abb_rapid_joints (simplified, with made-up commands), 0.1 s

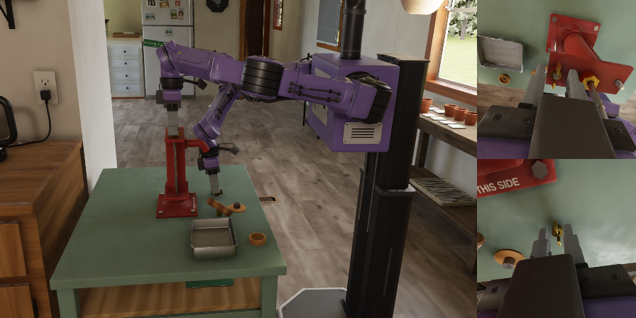R joints 85 25 69 91 -64 -84 85, 455 -73 29, -14 -1 -99, 8 -100 0, 23. L joints 104 18 83 70 -41 -112 93, 579 63 278, 1 0 -100, 8 -100 0, 34. Torso joints 728. Base. Camera 453 1287 616, -5 -94 -33, -100 5 2
T_ROB_R: MoveAbsJ [84.9,25.1,69.0,91.1,-63.5,-84.1,85.0], v10, fine, tool0;
T_ROB_R: g_MoveTo 22.9;
T_ROB_L: MoveAbsJ [103.9,17.9,82.9,70.3,-40.8,-111.6,92.6], v10, fine, tool0;
T_ROB_L: g_MoveTo 33.6;
Set_torso [728.4];
Set_base [0.0,0.0,0.0];

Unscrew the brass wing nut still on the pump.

T_ROB_R: MoveAbsJ [84.9,25.1,69.0,91.0,-63.5,-84.1,85.0], v10, fine, tool0;
T_ROB_R: g_MoveTo 24.2;
T_ROB_L: MoveAbsJ [103.8,17.9,82.9,70.2,-40.8,-111.6,92.6], v10, fine, tool0;
T_ROB_L: g_MoveTo 40.3;
